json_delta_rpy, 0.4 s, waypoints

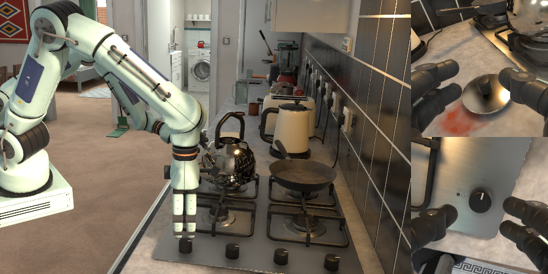R 335 -695 994, 0 0 -100, -55 -83 0, 50, tips 0 -37 177, 15 36 178, -15 35 178. L 722 -191 986, 49 -83 -26, -87 -46 -19, 43, tips 0 33 177, 15 -32 178, -15 -32 178. Camera -127 -1427 1490, 55 78 -30, 82 -57 2

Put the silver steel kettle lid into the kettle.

{"right": {"position": {"x": -0.8, "y": -1.1, "z": 0.0}, "thumb": {"thumb_x": 0.0, "thumb_y": -0.1, "thumb_z": 0.0}, "index": {"index_x": 0.0, "index_y": 0.1, "index_z": -0.1}, "middle": {"middle_x": 0.0, "middle_y": 0.1, "middle_z": -0.1}}, "left": {"position": {"x": 12.9, "y": -24.7, "z": -28.9}, "rotation": {"roll": 0.0, "pitch": -0.1, "yaw": -0.3}, "grip": 0.20, "thumb": {"thumb_x": 0.0, "thumb_y": -6.3, "thumb_z": 0.0}, "index": {"index_x": 0.0, "index_y": 4.5, "index_z": 0.0}, "middle": {"middle_x": 0.0, "middle_y": 4.5, "middle_z": 0.0}}}
